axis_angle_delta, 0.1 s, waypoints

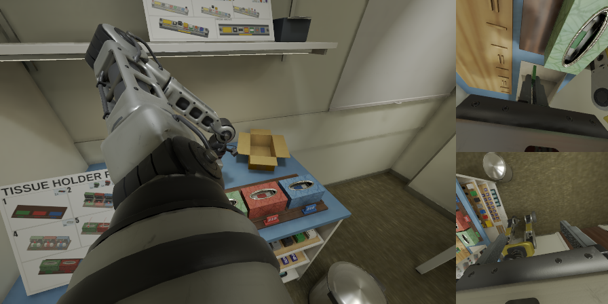R 338 -221 518, 0 0 -100, 0 -100 0, 110. L 105 504 146, -41 2 -91, -3 -100 -1, 5. Base. Head 72 35. Camera 67 83 564, 26 77 -58, 95 -31 0

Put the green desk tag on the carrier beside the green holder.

right position: 0.0 0.0 0.0
left position: 2.8 -7.0 -0.1; rotation: -0.12 0.14 0.98 0.7; gripper: 0.0
base: 0.0 0.0 0.0
head: -0.2 0.0
